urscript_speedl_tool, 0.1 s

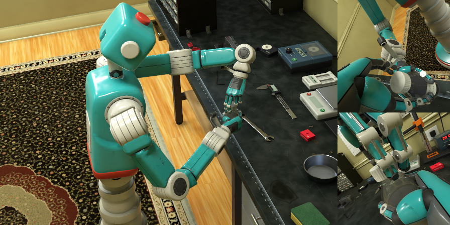R 125 1058 1463, -7 4 100, 100 -6 7, 13, tips 11 15 79, 14 40 80, 4 34 81, -8 38 78, -18 49 72. L 125 1015 1439, -1 100 0, 48 1 88, 49, tips 10 -1 82, 16 -60 82, 4 -60 82, -7 -27 43, -14 -26 39. Camera 1165, -4 58 81, 100 7 0

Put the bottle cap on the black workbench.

speedl(in_tool([0.000, 0.000, 0.000, 0.00, 0.00, 0.00]), a=5) # right
rq_move(255) # right
set_thumb([0.000, 0.000, 0.000]) # right
set_index([0.000, 0.000, 0.000]) # right
set_middle([0.000, 0.000, 0.000]) # right
set_ring([0.000, 0.000, 0.000]) # right
set_little([0.000, 0.000, 0.000]) # right
speedl(in_tool([0.000, 0.000, 0.000, 0.00, 0.00, 0.00]), a=5) # left
rq_move(57) # left
set_thumb([0.000, 0.000, 0.000]) # left
set_index([0.000, 0.000, 0.000]) # left
set_middle([0.000, 0.000, 0.000]) # left
set_ring([0.000, 0.000, 0.000]) # left
set_little([0.000, 0.000, 0.000]) # left
